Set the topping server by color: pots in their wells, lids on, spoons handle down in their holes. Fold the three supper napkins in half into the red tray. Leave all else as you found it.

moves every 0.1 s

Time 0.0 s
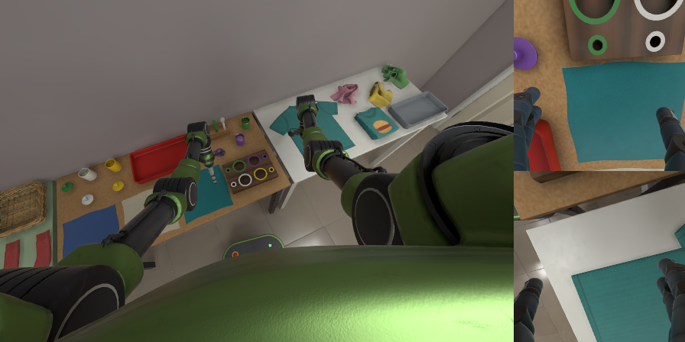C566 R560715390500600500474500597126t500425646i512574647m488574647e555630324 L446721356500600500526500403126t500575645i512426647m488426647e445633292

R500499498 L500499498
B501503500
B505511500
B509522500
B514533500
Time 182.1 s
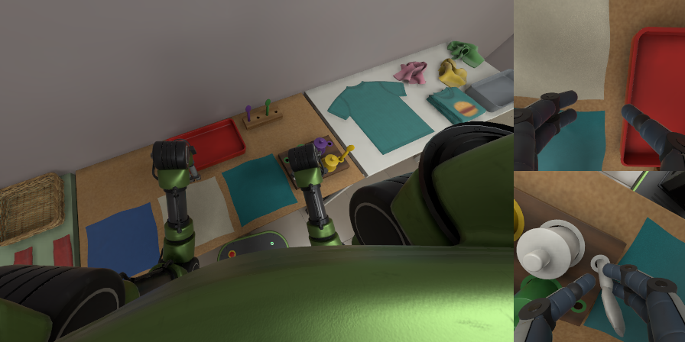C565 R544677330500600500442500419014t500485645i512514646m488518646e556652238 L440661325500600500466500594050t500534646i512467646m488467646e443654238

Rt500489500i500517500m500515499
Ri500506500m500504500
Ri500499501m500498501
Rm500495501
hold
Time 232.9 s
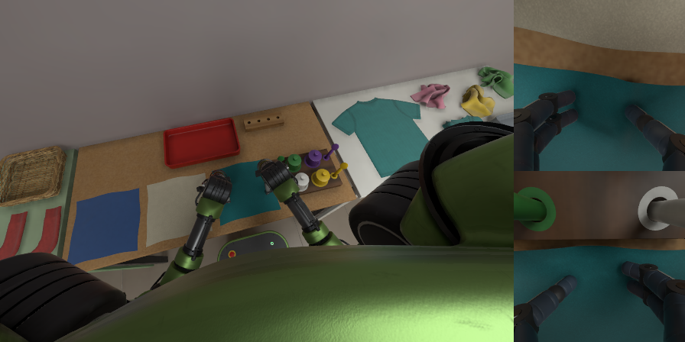C565 R509693326501600499531499405052t500466645i512533647m488539647e563649241 L464693315500600499474501596054t500538646i512465647m488469647e436651219

R501504499t500499500i500495500m500499500 Lm500505500
Li500505500m500505500
Ri500495500 Lt500499500i500505500m500505500
Ri500495500 L500503500i500505500m500505500
Ri500495500m500501500 Lt500499500m500505500
L500504500i500505500m500505500
Rt500508499i500494499m500494499 Lt500499500i500506500m500506500
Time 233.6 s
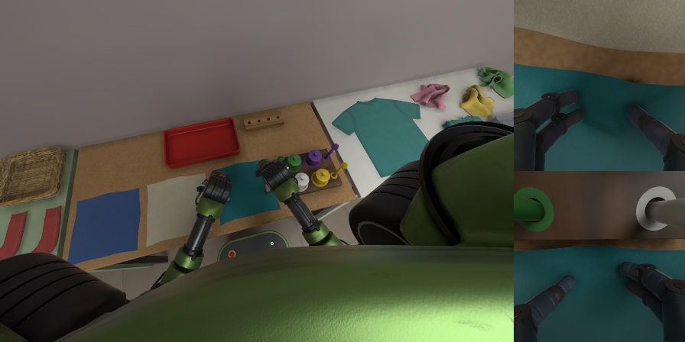C565 R509693326501600499531499405053t500465645i512532647m488538647e563649241 L464693315500600499474501596051t500539645i512467647m488475647e436651220

Rt500520495i500484496m500484497
Rt500532489i500475492m500475494 Lt500499500i500506500m500501500
Rt500530488i500472492m500476494 L499503501t500499500i500506499
Rt500521491i500478493m500480495 Li500506499
R500501500t500512496i500485496m500486496
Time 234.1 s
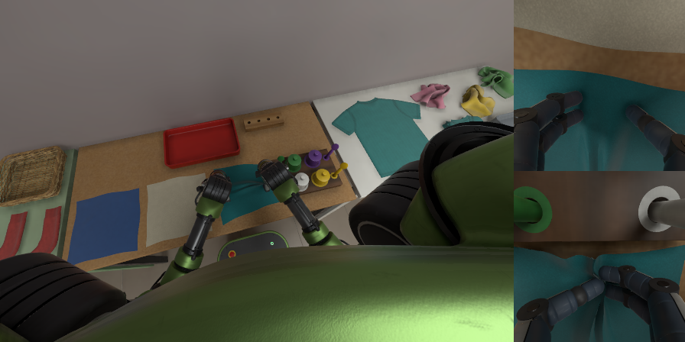C565 R509694326501600499531498405000t500496635i512508640m488511641e563649241 L464692314501600498474502596048t500539645i512472647m488475647e436651220

R500502500t500509498i500487497m500489497 L500504500t500501500i500505500
R500504499t500510497i500486496m500490497 Li500504500
R500505499t500512496i500485495m500489497 Li500504500
Rt500512495i500484494m500488496 L500503500i500505500
Rt500513494m500487495
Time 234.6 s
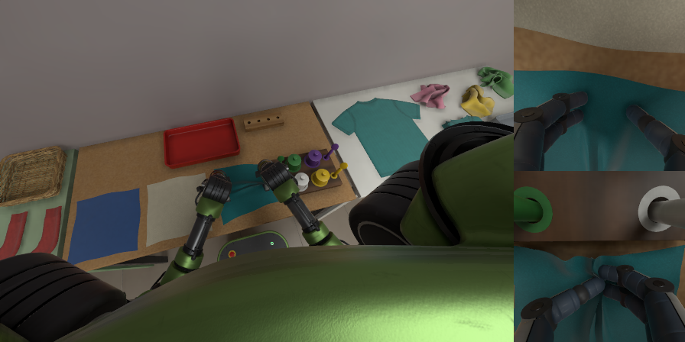C565 R509694326501600499531499405000t500497638i512507643m488509643e563649241 L464693315501600499474501596045t500539645i512479646m488475647e436651220

R500505500t500514494i500483493 L500504500i500504500
Rm500486494 Li500505500
R500504500t500514493i500482492
R500504499 Li500505500m500501500
Rt500514492m500485493 Li500505500
Lt500497500i500502499m500502499
L499503501t500484498i500511496m500512497
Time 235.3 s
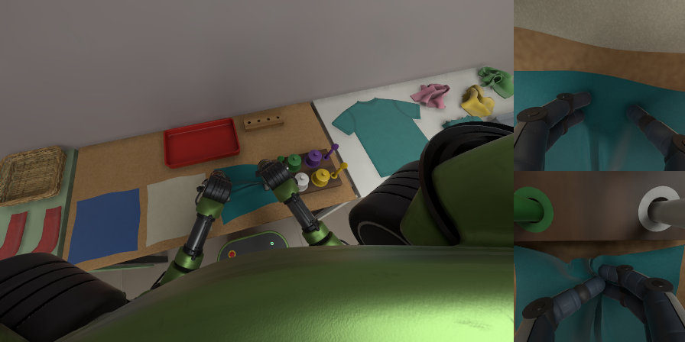C565 R509693326501600499531499405000t500497638i512507644m488509643e563649241 L464693314500600498474502596044t500540645i512482647m488476647e436651220

Lt500472493i500520492m500520493
Lt500466490i500523490m500523491
L500503499t500473490i500520492m500520492
R500503499 Lt500484494i500515495m500515495
L500503500t500486495i500514496m500513497
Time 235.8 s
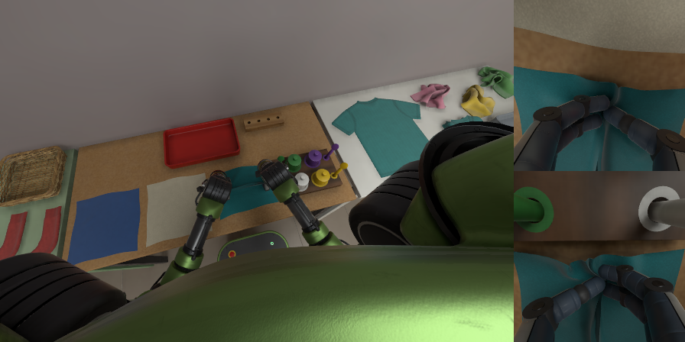C565 R509693326501600499531499405000t500497638i512507644m488509643e563649241 L464693315500600499474502597000t500513639i512502640m488497641e436651219

Ri500481491 L500504500i500514495m500513496
R500504499t500515492 Lt500484493i500515493m500513494
Lt500482493i500515493m500514494
Lt500482492i500515492
R500504499499500500500m500485493 Li500516492m500514494
Lt500481491m500515493
L500504500
Li500516491
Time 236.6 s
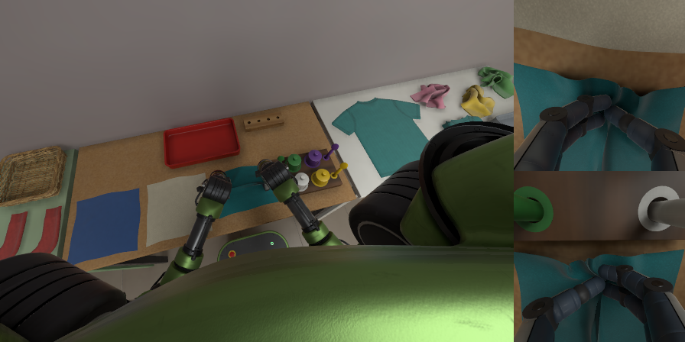C565 R509693326501600499531499405000t500497639i512507644m488509644e563649241 L464693315500600499474501597000t500514641i512504643m488500643e436651220

L500504500
L500503500499500500500m500515492
R500504499499500500500 Lt500480490i500516491
hold
L500504500
hold
R500504499499500500500 L500504500499500500500
L500503500
hold
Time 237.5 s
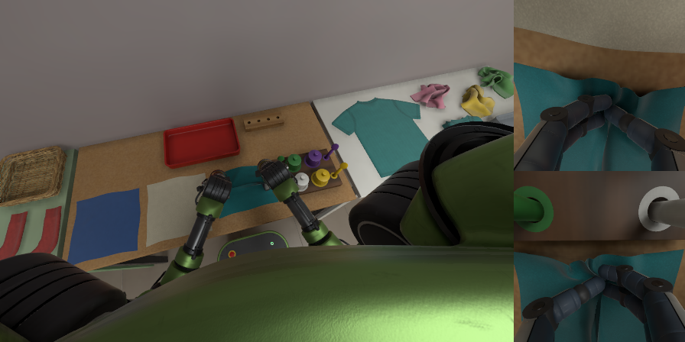C565 R509693326501600498531498405000t500497639i512507644m488509644e563649241 L464693315500600498474502597000t500514641i512504643m488500642e437651220

R500504500498500500500 L500504500499500500500
hold
hold
hold
R500503499 L500503499499500500500
hold
